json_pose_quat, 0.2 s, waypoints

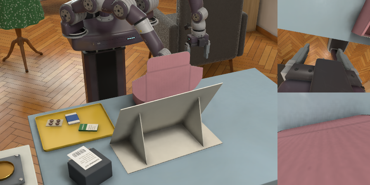R 457 112 23, 1 0 -100, 0 -100 0, 65. L 309 365 129, 0 0 -100, 0 -100 0, 94. Base. Camera 1915 -528 1044, -80 29 -52, 35 94 -2
{"right": {"position": [0.457, 0.112, 0.023], "rotation": [0.002, 1.000, -0.001, 0.003], "gripper": 0.065}, "left": {"position": [0.309, 0.365, 0.129], "rotation": [0.001, 1.000, 0.000, -0.001], "gripper": 0.094}, "base": [0.000, 0.000, 0.000]}

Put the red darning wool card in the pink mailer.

{"right": {"position": [0.457, 0.112, 0.022], "rotation": [0.001, 1.000, -0.001, 0.002]}, "left": {"rotation": [0.000, 1.000, 0.000, -0.001]}}
